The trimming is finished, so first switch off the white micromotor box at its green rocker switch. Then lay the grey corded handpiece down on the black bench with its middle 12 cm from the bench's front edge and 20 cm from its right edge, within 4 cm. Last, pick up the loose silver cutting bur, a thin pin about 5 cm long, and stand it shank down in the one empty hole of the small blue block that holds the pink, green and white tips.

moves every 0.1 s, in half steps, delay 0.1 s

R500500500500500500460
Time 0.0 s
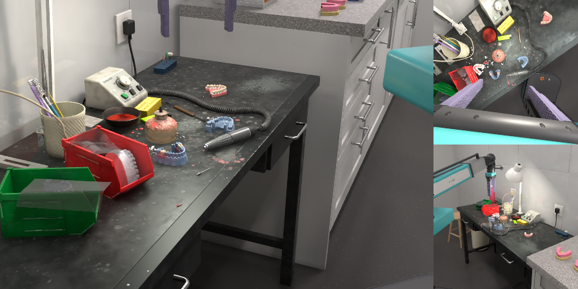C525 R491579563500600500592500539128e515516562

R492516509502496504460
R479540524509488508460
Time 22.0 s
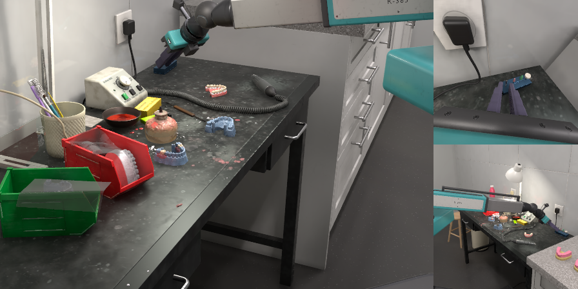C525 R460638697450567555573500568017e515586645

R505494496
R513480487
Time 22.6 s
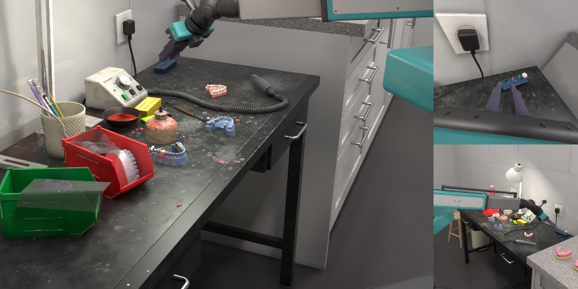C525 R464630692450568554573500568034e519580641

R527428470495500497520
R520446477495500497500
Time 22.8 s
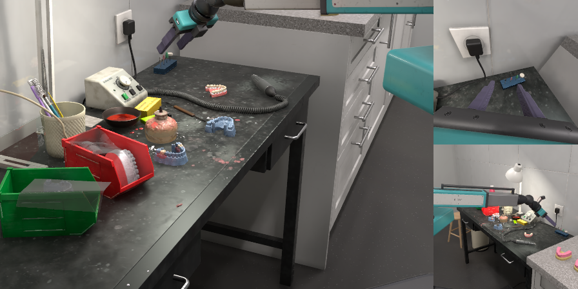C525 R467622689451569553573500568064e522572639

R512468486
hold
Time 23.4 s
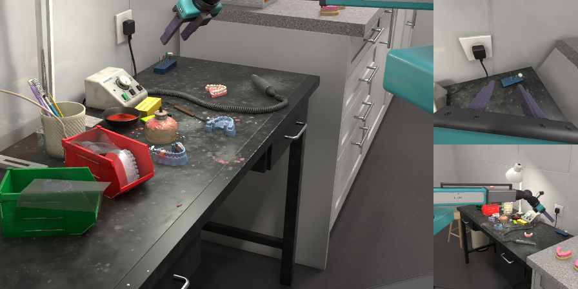C525 R469616687452571552573500568064e524564637

hold
hold
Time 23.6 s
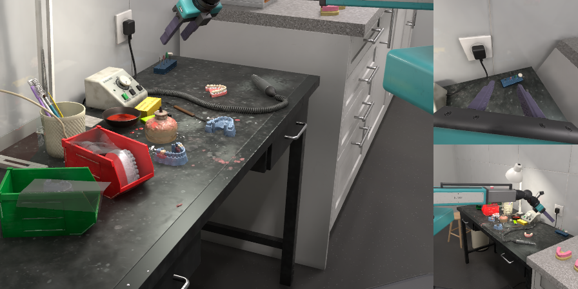C525 R469616687452571552573500568064e524564637

hold
hold
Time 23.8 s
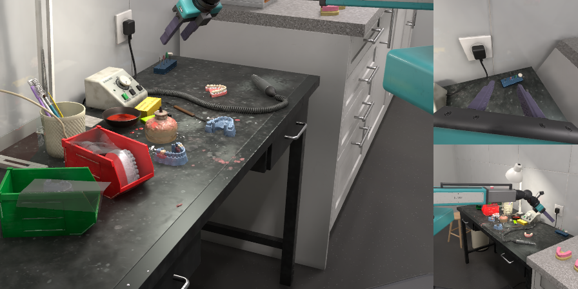C525 R469616687452571552573500568064e524564637

done
